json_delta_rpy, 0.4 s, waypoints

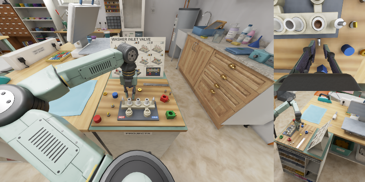R 624 39 46, 0 0 -100, 3 100 0, 25. Base. Head 0 43. Camera 239 0 435, 73 0 -68, 0 -100 0

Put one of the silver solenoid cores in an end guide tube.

{"arm": {"position": {"x": 0.0, "y": -0.3, "z": -13.2}, "rotation": {"roll": 0.0, "pitch": 0.1, "yaw": 0.0}}, "base": {"forward": 0.0, "left": 0.1, "turn_left": 0.0}, "head": {"pan": -0.1, "tilt": 0.0}}
